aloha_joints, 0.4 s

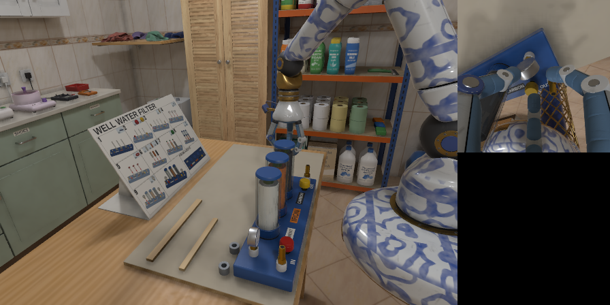R joints 20 22 -13 113 11 50 108, 405 -190 950, -3 10 -99, -85 -52 -3, 36, tips 0 -26 147, 22 13 146, -22 13 146. Torso joints 541. Base. Camera 259 619 1308, 35 -84 -41, -93 -37 -4
[0.353, 0.382, -0.232, 1.977, 0.200, 0.880, 1.885, 0.25, 0.000, -0.026, 0.147, 0.022, 0.013, 0.146, -0.022, 0.013, 0.146, 0.541, 0.000, 0.000, 0.000]

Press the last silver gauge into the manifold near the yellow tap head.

[0.388, 0.314, -0.279, 1.783, 0.159, 1.150, 1.863, 0.25, 0.000, -0.027, 0.147, 0.023, 0.013, 0.146, -0.023, 0.013, 0.146, 0.541, 0.000, 0.000, 0.000]
